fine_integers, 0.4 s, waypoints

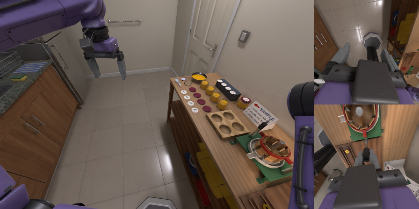R 357 -607 261, -1 0 -100, 32 -95 0, 21. L 494 228 482, 0 0 -100, 0 -100 0, 94. Base. Camera 131 9 708, 70 8 -71, 11 -99 0
35695,-60728,26128,31006,5014,-120,2072,49365,22779,48202,31415,10,10,9400,0,0,0

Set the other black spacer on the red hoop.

35646,-60761,24956,31003,5006,-115,0,49371,22764,48205,31414,11,9,9400,3,1,-5
